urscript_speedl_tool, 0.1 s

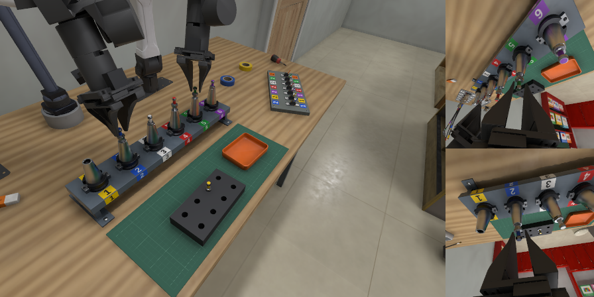R -187 322 378, 35 90 -24, 56 0 83, 20. L -44 320 570, -4 90 -43, 100 0 -9, 20. Camera 472, 6 69 72, 100 -9 0

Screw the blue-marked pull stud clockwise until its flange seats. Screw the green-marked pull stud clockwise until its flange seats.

speedl(in_tool([-0.010, -0.011, -0.011, -0.93, -0.02, -1.91]), a=5) # right
rq_move(186) # right
speedl(in_tool([-0.006, -0.010, -0.001, -0.92, -0.02, -1.93]), a=5) # left
rq_move(186) # left
